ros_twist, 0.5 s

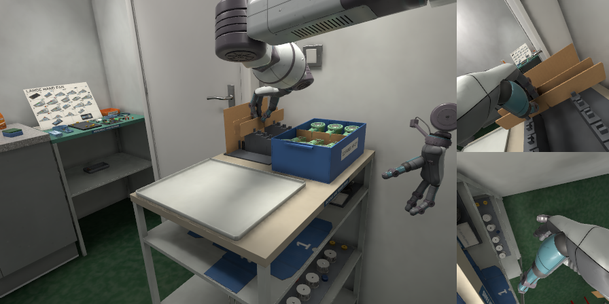R 302 -120 789, 39 72 -58, -41 -42 -81, 119, tips 21 -14 152, 30 130 154, 6 130 155. L 839 -31 970, 33 8 -94, -91 -23 -34, 6, tips 22 -45 153, 33 -71 154, 9 -71 154. Base. Camera -59 763 1237, 78 -53 -33, -58 -81 -7

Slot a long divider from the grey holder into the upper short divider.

right_twist: {linear: {x: 0.000, y: 0.000, z: 0.000}, angular: {x: 0.00, y: 0.00, z: 0.00}}
right_gripper: {position: 0.119}
right_thumb: {thumb_x: 0.000, thumb_y: 0.000, thumb_z: 0.000}
right_index: {index_x: 0.000, index_y: 0.000, index_z: 0.000}
right_middle: {middle_x: 0.000, middle_y: 0.000, middle_z: 0.000}
left_twist: {linear: {x: 0.000, y: 0.000, z: 0.000}, angular: {x: 0.00, y: 0.00, z: 0.00}}
left_gripper: {position: 0.000}
left_thumb: {thumb_x: -0.002, thumb_y: -0.005, thumb_z: 0.000}
left_index: {index_x: 0.000, index_y: 0.016, index_z: 0.000}
left_middle: {middle_x: 0.000, middle_y: 0.006, middle_z: -0.002}
cmd_vel: {linear: {x: 0.000, y: 0.000}, angular: {z: 0.000}}
